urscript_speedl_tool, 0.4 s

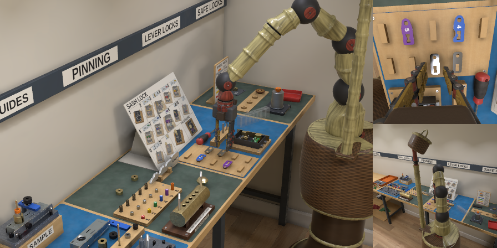R 156 1086 2084, -1 100 -1, -88 0 47, 38. Base. Camera 1137, 0 43 90, 100 0 0

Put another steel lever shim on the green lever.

speedl(in_tool([0.000, 0.003, 0.041, 0.00, 0.00, 0.00]), a=5)
rq_move(182)
set_base([0.000, 0.000, 0.000])
